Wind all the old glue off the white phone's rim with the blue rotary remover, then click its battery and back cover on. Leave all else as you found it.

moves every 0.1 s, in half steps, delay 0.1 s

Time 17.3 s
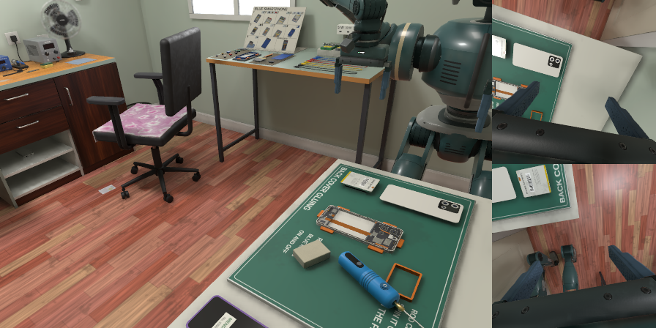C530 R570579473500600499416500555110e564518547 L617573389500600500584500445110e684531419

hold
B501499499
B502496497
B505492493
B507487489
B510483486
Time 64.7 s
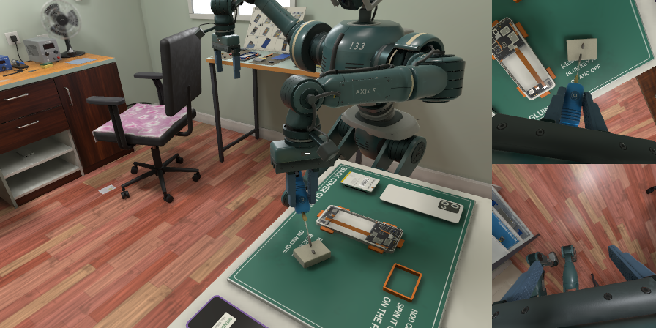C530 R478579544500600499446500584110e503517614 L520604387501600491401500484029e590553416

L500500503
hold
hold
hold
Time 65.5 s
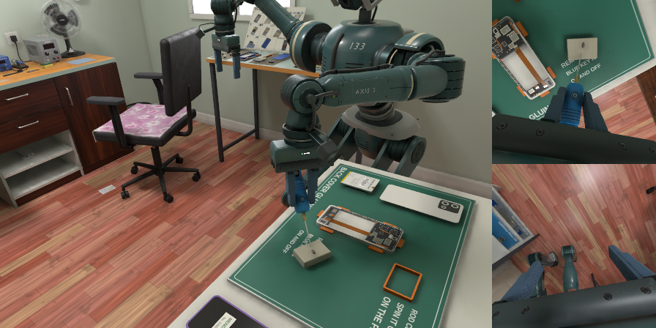C530 R478579544500600499446500584110e503517614 L520604388501600491401500484029e590553416

hold
hold
hold
hold
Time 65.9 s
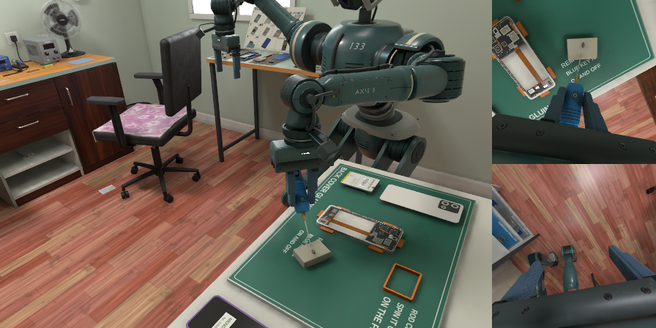C530 R478579544500600499446500584110e503517614 L520604388501600491401500484029e590553416

hold
hold
hold
hold
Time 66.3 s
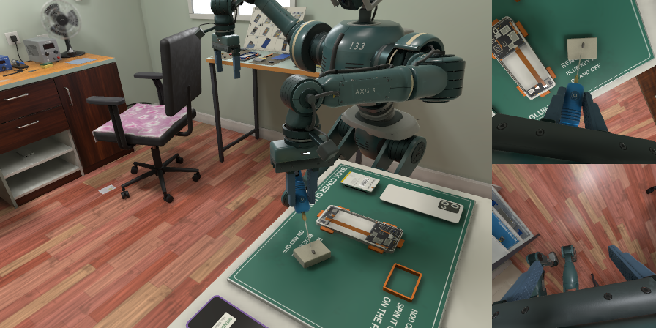C530 R478579544500600499446500584110e503517614 L520604388501600491401500484029e590553416

hold
hold
hold
hold
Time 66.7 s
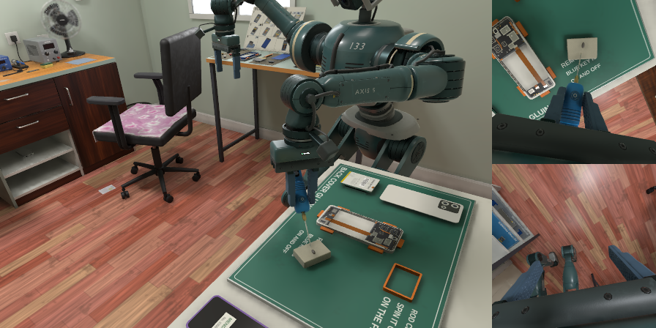C530 R478579544500600499446500584110e503517614 L520604388501600491401500484029e590553416

hold
hold
hold
hold
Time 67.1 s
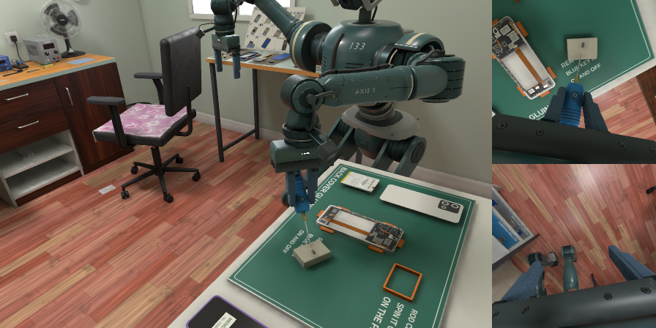C530 R478579544500600499446500584110e503517614 L520604388501600491401500484029e590553416

L503490505
L507482514
L521484534
L537492556
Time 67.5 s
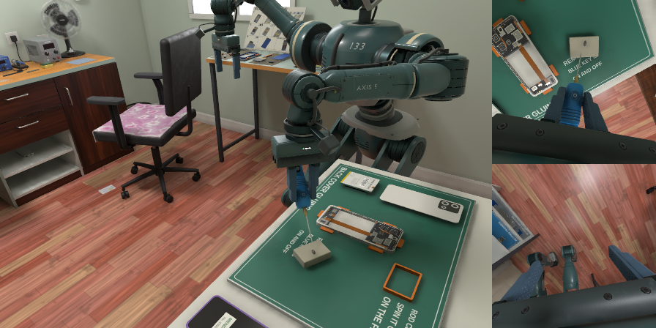C530 R478579544500600499446500584110e503518614 L521602390501600491401500484029e591552416

L548496573e564490487
L553498583e564490490
L556498585
L556500583
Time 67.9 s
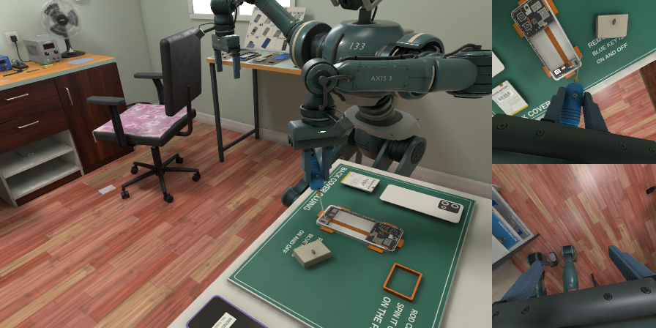C530 R478579544500600499446500584110e503518614 L531601406501600491401500484029e604551413

L546508572
L535516557
L521522534
L506522511
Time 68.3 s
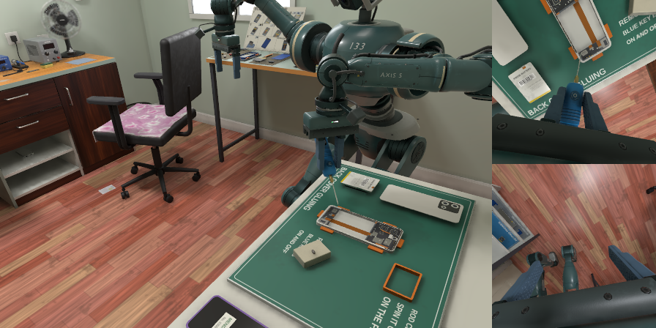C530 R478579544500600499446500584110e503518614 L541604420501600491401500484029e614552412

L500514500
hold
hold
hold
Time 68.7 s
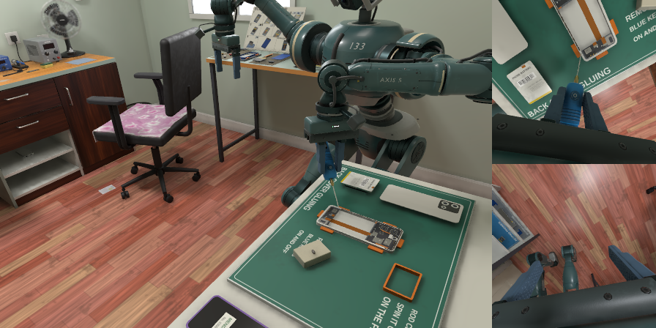C530 R478579544500600499446500584110e503518614 L541606420502600491401500484029e614553412

L500500500
hold
hold
hold
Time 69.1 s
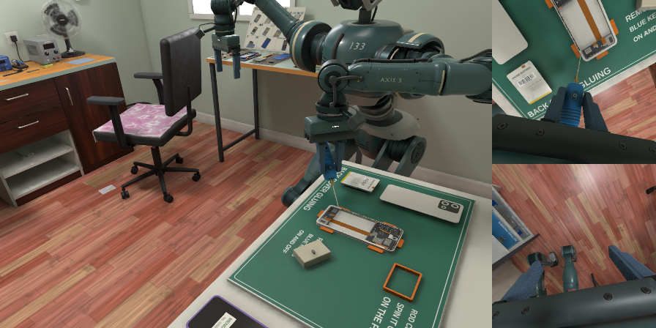C530 R478579544500600499446500584110e503518614 L541606420502600491401500484029e614553412

hold
hold
hold
hold
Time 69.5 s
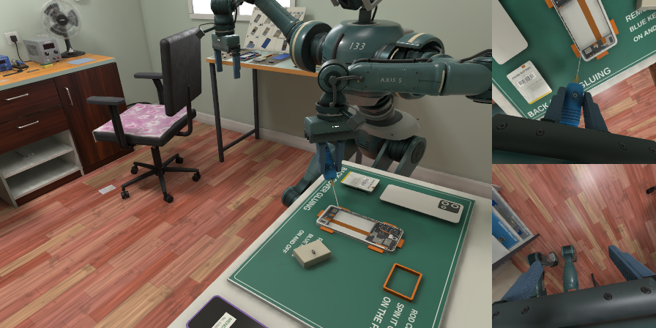C530 R478579544500600499446500584110e503518614 L541606420502600491401500484029e614553412

hold
hold
hold
L502500501
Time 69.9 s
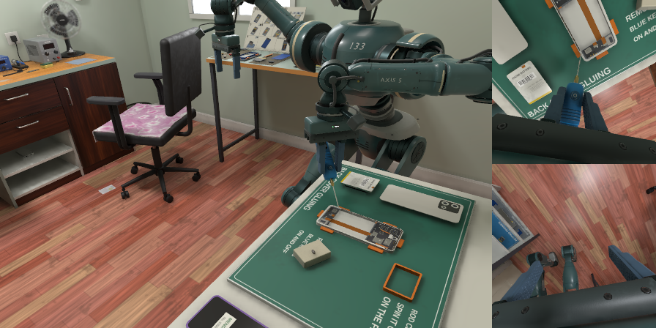C530 R478579544500600499446500584110e503518614 L541606420502600491401500484029e614553412

L504500498
L507502495
L510502495
L510502495
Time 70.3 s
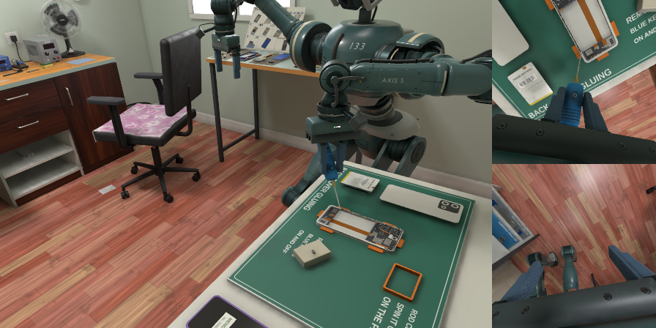C530 R478579544500600499446500584110e503517614 L542606420501600491401500484029e615554412

L511502494
L509502492
L509502492
L509500492
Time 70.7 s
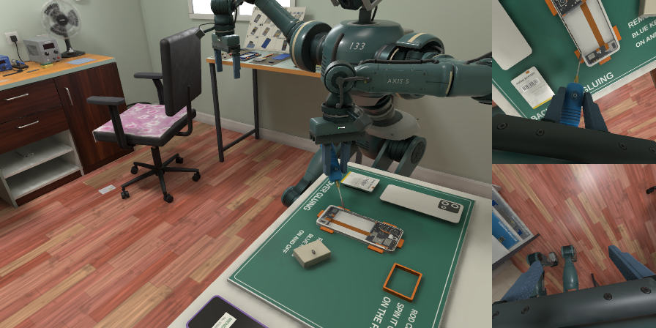C530 R478579544500600499446500584110e503517614 L544606418501600491401500484029e617554412

L510500495
L510502495
L509502492
L509500492
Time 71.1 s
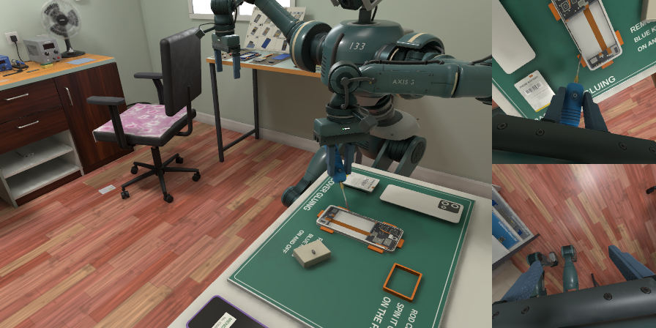C530 R478579544500600499446500584110e503518614 L546606417501600491401500484029e620555412

L509500492
L508500494
L508502494
L511500494
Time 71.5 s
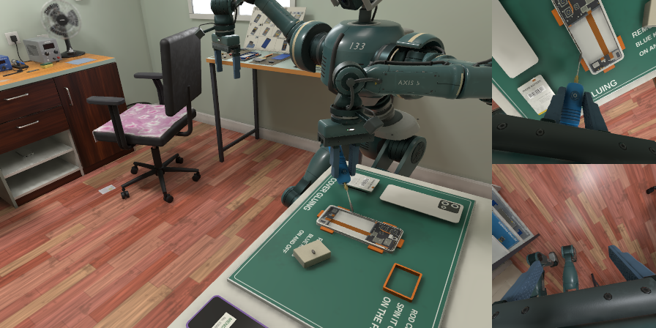C530 R478579544500600499446500584110e503518614 L548606415502600491401500484029e622555412

L511500494
L508502494
L508502494
L511500494
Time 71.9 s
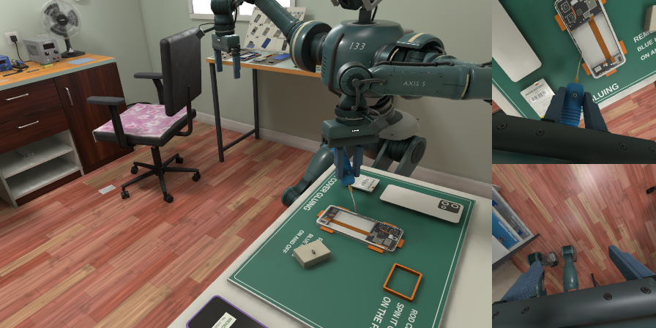C530 R478579544500600499446500584110e503518614 L550606414501600491401500484029e624556412

L511500494
L508502494
L508502494
L511500494
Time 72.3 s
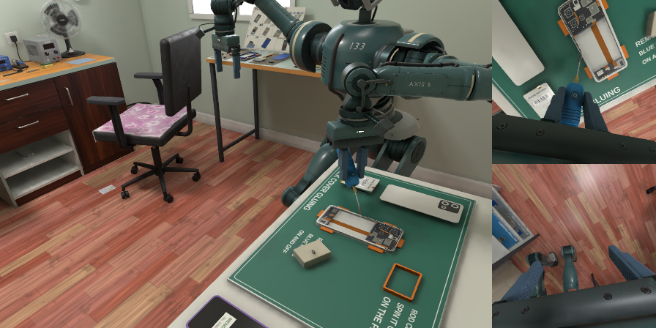C530 R478579544500600499446500584110e503518614 L552606412501600491401500484029e626557412

L511500494
L508502494
L508502494
L509500492
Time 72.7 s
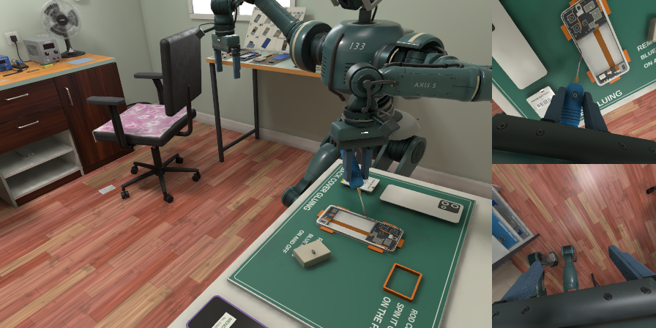C530 R478579544500600499446500584110e503518614 L554606411501600491401500484029e628557412

L509500492
L509502492
L511502494
L510500495
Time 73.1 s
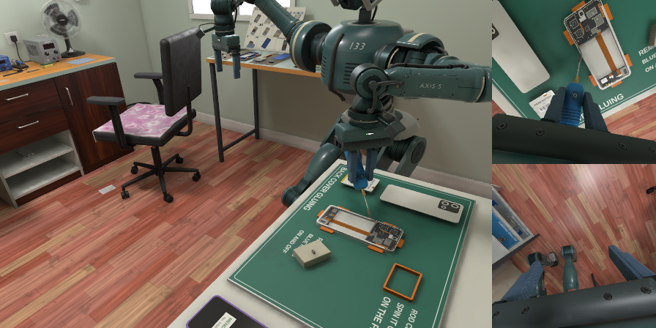C530 R478579544500600499446500584110e503518614 L556606409501600491401500484029e630558412

L508500494
L509500492
L509502492
L508502494
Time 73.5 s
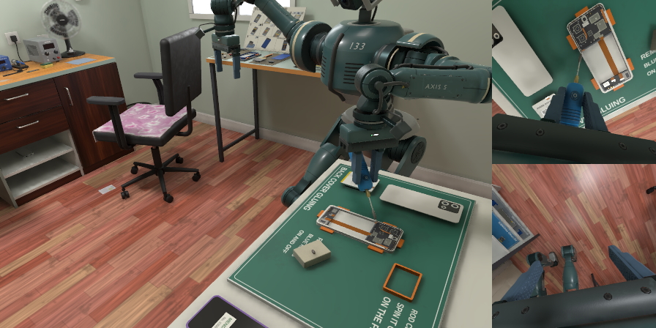C530 R478579544500600499446500584110e503518614 L558606408502600491401500484029e632558413

L508500494
L511500494
L511502494
L508502494
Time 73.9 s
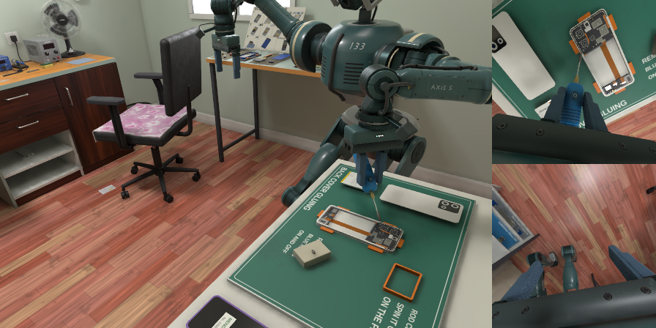C530 R478579544500600499446500584110e503518614 L560606406501600491401500484029e634559413

L508500494
L511500494
L511502494
L509502492
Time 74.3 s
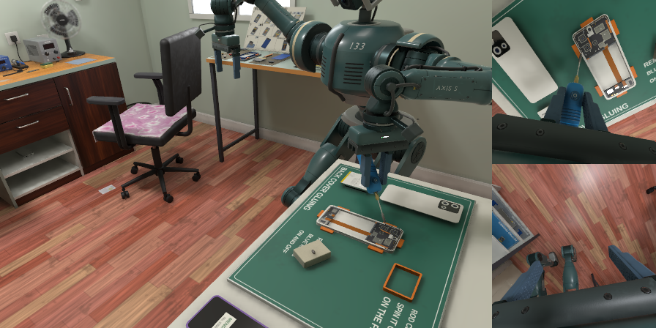C530 R478579544500600499446500584110e503518614 L562606405501600491401500484029e636560414

L508500494
L508500494
L507500495
hold
